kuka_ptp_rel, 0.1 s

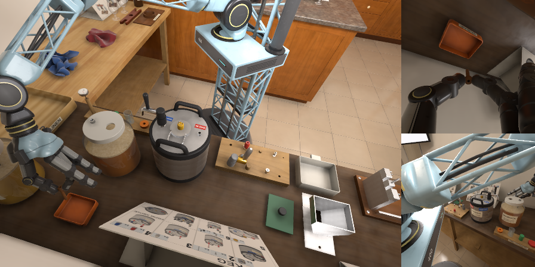R joints 6 68 51 65 -24 51 -137, 879 387 170, 0 48 -88, -97 22 12, 9, tips 0 -17 176, 30 102 174, 0 16 178, -30 101 174. Torso joints 559. Base. Camera 665 782 763, -34 -51 -79, -88 47 7

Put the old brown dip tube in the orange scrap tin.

PTP_REL {A1 -0.31, A2 0.96, A3 -0.50, A4 -0.49, A5 -0.14, A6 -0.73, A7 0.18}
GRIP(0.0)
